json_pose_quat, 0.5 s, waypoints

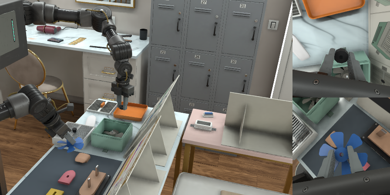R 509 -155 150, 30 43 -85, 82 -57 0, 27. L 592 238 124, -1 0 -100, 92 -39 0, 28. Camera 1084 -1203 917, -22 87 -44, 96 27 5
{"right": {"position": [0.509, -0.155, 0.150], "rotation": [0.125, -0.853, -0.444, -0.243], "gripper": 0.027}, "left": {"position": [0.592, 0.238, 0.124], "rotation": [0.000, -0.833, -0.553, 0.003], "gripper": 0.028}}

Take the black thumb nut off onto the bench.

{"right": {"position": [0.509, -0.156, 0.150], "gripper": 0.000}, "left": {"position": [0.593, 0.253, 0.045], "rotation": [0.000, -0.851, -0.525, 0.002], "gripper": 0.000}}
